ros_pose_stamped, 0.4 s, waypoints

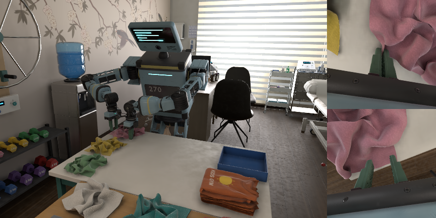R 348 -258 839, -1 3 -100, 97 -25 -2, 34. L 395 -106 813, -2 -3 -100, -100 2 2, 3. Base. Camera 1657 541 1420, -91 -31 -28, -33 94 2
right_pose: {position: {x: 0.3481, y: -0.2582, z: 0.8391}, orientation: {x: -0.790, y: -0.613, z: -0.004, w: 0.016}}
right_gripper: {position: 0.0341}
left_pose: {position: {x: 0.3953, y: -0.1056, z: 0.8131}, orientation: {x: 0.700, y: -0.714, z: 0.003, w: 0.015}}
left_gripper: {position: 0.0032}
base: {forward: 0.0000, left: 0.0000, turn_left: 0.000}

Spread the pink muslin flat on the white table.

right_pose: {position: {x: 0.3673, y: -0.2655, z: 0.8293}, orientation: {x: -0.790, y: -0.613, z: -0.004, w: 0.017}}
left_pose: {position: {x: 0.3954, y: -0.1048, z: 0.8091}, orientation: {x: 0.700, y: -0.714, z: 0.002, w: 0.014}}
left_gripper: {position: 0.0058}
base: {forward: 0.0000, left: -0.0002, turn_left: 0.000}
